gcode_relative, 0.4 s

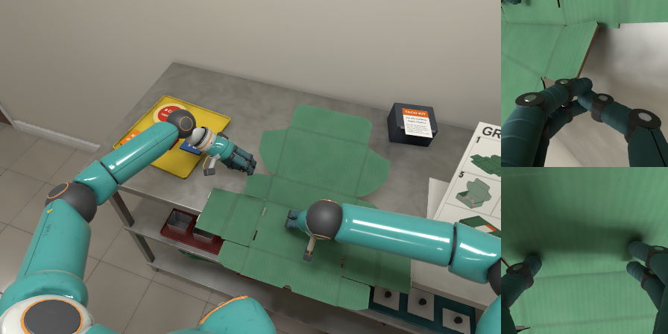R 471 -37 882, 41 6 -91, -4 100 5, 90, tips 0 -54 145, 12 53 146, -12 53 147. L 573 172 905, 19 -70 -69, 14 72 -68, 0, tips 0 2 140, 12 0 144, -12 0 144. Base. Camera 45 -21 1633, 58 21 -79, 34 -94 0

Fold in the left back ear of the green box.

T1 G91 G1 X0.0 Y0.0 Z0.0 A0.0 B0.0 C0.0 S94.9
T2 G91 G1 X-41.2 Y-32.3 Z14.0 A3.3 B-12.5 C0.9 S0.0
T2 M100 (thumb) 0.0 16.8 11.4
T2 M100 (index) 0.0 -14.3 8.8
T2 M100 (middle) 0.0 -14.1 8.5
